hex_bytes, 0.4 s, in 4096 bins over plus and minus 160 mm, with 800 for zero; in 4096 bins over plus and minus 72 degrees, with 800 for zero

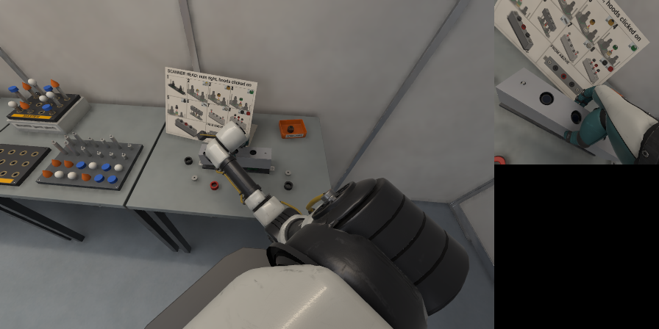R -47 626 535, 0 100 0, 11 0 99, 52, tips 15 12 125, 23 79 125, 6 79 125, -10 42 56, -22 42 51. Base. Head -41 53. Camera 1539, 0 80 60, 100 0 0

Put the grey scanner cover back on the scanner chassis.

8067F98CB8008008009D5800800800800800800800800800800800800800800800800800800800800
